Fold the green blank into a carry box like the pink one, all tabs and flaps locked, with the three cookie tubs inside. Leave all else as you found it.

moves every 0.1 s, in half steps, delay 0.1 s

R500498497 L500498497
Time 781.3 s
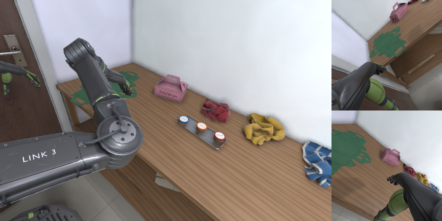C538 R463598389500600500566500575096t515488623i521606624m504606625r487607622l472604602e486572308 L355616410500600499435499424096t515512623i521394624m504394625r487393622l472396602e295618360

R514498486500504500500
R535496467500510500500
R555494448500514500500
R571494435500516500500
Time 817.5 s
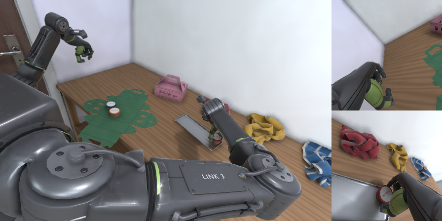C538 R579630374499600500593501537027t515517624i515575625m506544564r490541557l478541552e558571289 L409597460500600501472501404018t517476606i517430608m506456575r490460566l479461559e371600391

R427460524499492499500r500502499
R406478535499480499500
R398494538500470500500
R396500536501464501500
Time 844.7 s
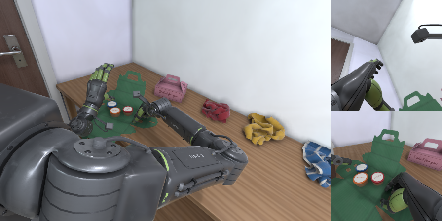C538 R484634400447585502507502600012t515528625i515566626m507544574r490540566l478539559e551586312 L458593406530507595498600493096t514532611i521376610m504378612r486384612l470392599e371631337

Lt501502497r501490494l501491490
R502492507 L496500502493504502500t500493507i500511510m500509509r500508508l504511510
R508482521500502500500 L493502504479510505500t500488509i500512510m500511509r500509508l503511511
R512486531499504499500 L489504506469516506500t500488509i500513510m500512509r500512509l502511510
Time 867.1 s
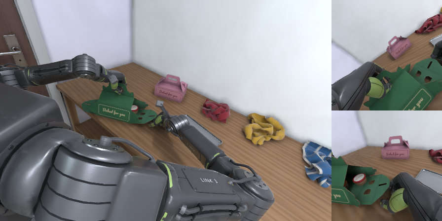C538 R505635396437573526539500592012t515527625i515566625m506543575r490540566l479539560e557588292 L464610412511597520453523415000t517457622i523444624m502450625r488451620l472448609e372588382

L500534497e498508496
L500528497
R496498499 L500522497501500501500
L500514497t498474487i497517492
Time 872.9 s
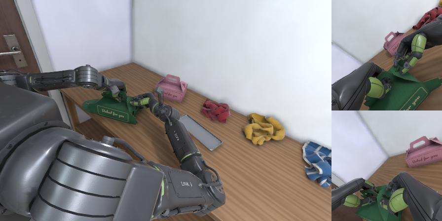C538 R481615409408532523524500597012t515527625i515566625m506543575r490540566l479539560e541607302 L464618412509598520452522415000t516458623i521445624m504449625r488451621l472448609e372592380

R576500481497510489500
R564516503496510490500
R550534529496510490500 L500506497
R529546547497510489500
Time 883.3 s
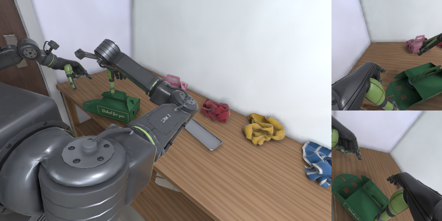C538 R460598414500599510501490599096t515488623i521606624m504607626r487607622l472604602e523575345 L417607425551585486474500403070t515512623i515398625m506456575r490460567l479461560e327586361

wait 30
R499506499t500510501i500486501m500489499r500489500l501492504 L494506500498500496500t500484501i500510500
R496512499t500512501i500485501m500488499r500488500 L483514503498500493500t500483501i500511500
R494514500t500515501i500486501m500488500r500489500l501492504 L478518506497500492500t500485501
R494514500501502499500t500513500i500489500m500487500r500489500l500494503 L478518506497500492500t499487500i499510499
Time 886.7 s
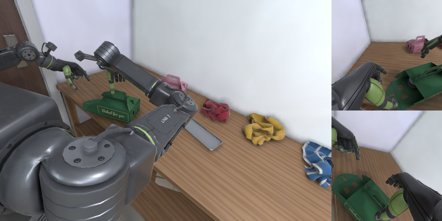C538 R460600414500600510501490599085t515496624i521594626m504598625r487598622l472598605e522575345 L415609425554583486474500403053t516500624i515407626m506456575r490460566l479461560e326586360

R497516500t500513500i500488500m500487500r500488500l500493503 L480518503498500490500t499485500i499513500
R500516497t500513500i500490500m500488500r500489500l500490502 L482520505498500490500t500486500i500513500
R500516497t500512500i500489500m499488500r500488500l500489501 L485522505497500492500t500489500i500513500
R501516499t500510500i500489500m499488500r500488500l500488500 L486524503497500492500t500491500i500512500
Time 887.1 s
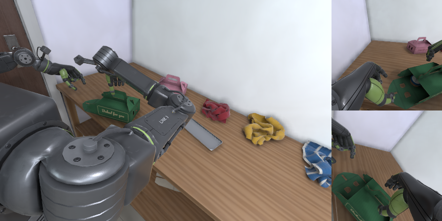C538 R459603414501599510502490599055t515511624i521581626m505583625r487585622l472589609e521577345 L410613427560579484474500403030t515484624i515421625m506456575r490460566l479461560e323587356

R501516499t500509500i500494500m500490500r500488500l500489500 L489526500498500493500t500492500i500510500
R503516497t500502500i500496500m500495500r500495500l500495500 L490526502498500493500t500498500i500505500
R501516496t500502500m500498500r500497500l500495500 L492526500t500497500i500503500
R500516497i500497500r500499500l500497500 L494526500t500498499i500504499
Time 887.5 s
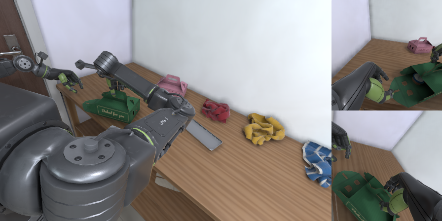C538 R459608414501599510502490599034t515522624i521571626m504571625r487572622l472576609e522579345 L407620428565574483474500403016t515475624i515432625m506456574r490460566l479461560e322589353

R501516499t501510498i500493498m500497499 L496522499t501487497i502514497m500500498r500500498l500500498
R501516499t500504499i500498499m500499500 L496518499t501496499i501505499m500500499r500500499l500500499
R503514497t500500501i500502500 L499510499t501488497i501511497m500500498r500500498l500500498
R503514497t500496501m500501501 Lt500505502i499492502m500500501r500500501l500500501
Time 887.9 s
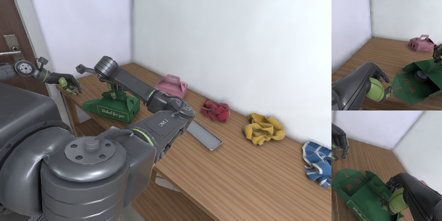C538 R459612414501599510502490599025t515527623i521566624m504569625r488571622l472573609e522581344 L406625428565574482474500403003t516467623i516442624m506456573r490460565l479461559e322590352

R501516499 Lt499506502
R500516497
R500516497
R500512497 Lt500501500
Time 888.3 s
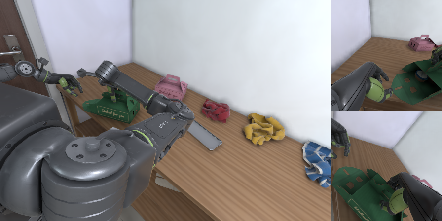C538 R459616414501599510502490599031t515524624i521570625m504570625r488571622l472573609e522583343 L406626428565574482474500403011t515472624i516435625m506456574r490460566l478461560e322591352

R503506497
Rt500505500i500495500m500495500r500495500l500495500
hold
Rm500494500r500494500l500495500
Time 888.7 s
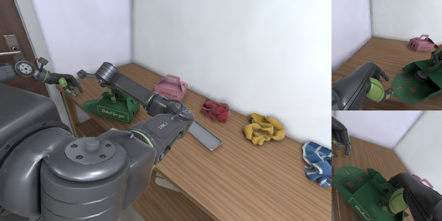C538 R459617414501599510502490599030t515524624i521569625m504569626r488570622l472572609e522583343 L406625428565574483474500403012t515472624i516434625m506456574r490460566l478461560e322591352

Rt500505500i500495500m500494500r500494500l500495500
Rt500505500i500495500m500494500r500494500l500495500
Rt500506500i500495500m500494500r500494500l500495500
Rt500506500i500495500m500494500r500494500l500495500
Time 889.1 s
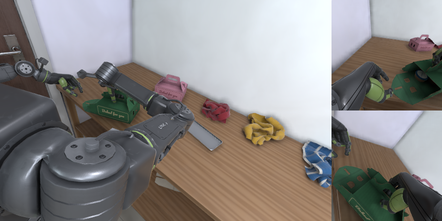C538 R459617414501599510502490599019t515527625i521561625m504560626r488561622l472564609e522583343 L406625428565574483474500403012t515472624i516434625m506456574r490460566l478461560e322591352

Rt500506500i500495500m500494500r500494500l500495500
Rt500507500i500495500m500494500r500494500l500494500
Rt500507500i500495500m500494500r500494500l501494500
Rt500508499i500500499l501494500
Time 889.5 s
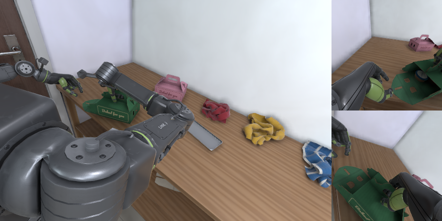C538 R459617414501599510502490599008t515532625i521557626m504553626r487554622l472558609e522583343 L406625428565574483474500403012t515472624i516434625m506456574r490460566l478461560e322591352

Rt500508499i500500499m500499499
Rt500508499
hold
Rt500507498i500497499m501496499r500498500l500498500
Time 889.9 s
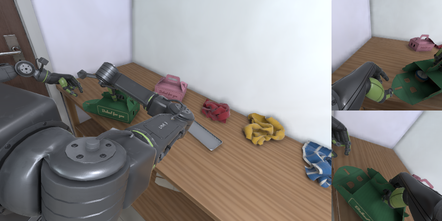C538 R459617414501599510502490599000t515540625i521557625m504553626r487551622l473553609e522583343 L406625428565574483474500403012t515472624i516434625m506456574r490460566l478461560e322591352

R501502499t502519491i500489496m501492496
Rt504530483i499483492m501488494l500498500
Rt504532482i499482492m501488494
hold
hold
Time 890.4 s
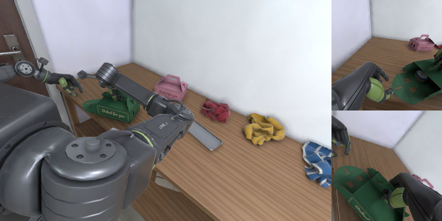C538 R459617414501599510502490599000t516542623i521555624m504551625r487549622l473551609e522584343 L406625428564574483474500403012t515472624i516434625m506456574r490460566l478461560e322591352

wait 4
L501496499
hold
hold
hold
L501510499
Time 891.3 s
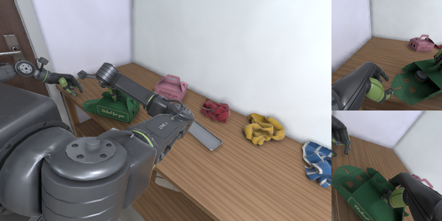C538 R459617414501599511502489599000t518542623i523555625m507551625r487549622l473550609e522584343 L406625428564574483474500403012t515472624i516434625m506456574r490460566l478461560e322591352

R500500497500500503500 L501524499
R504496496502500507500m498488493 L504530498500502497500
R508492494503500511500 L504526498
R511488494503500511500 L504522496
